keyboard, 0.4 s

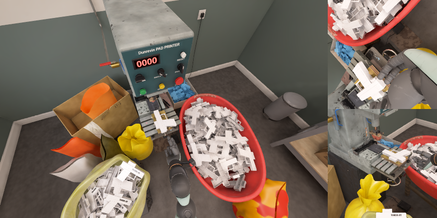R 35 640 185, -35 0 94, 26 96 10, 43, tips 15 18 125, 23 76 126, 5 76 125, -11 40 66, -27 38 59. Base. Camera 1507, 0 86 52, 100 0 0

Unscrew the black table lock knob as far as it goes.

> f36 x1
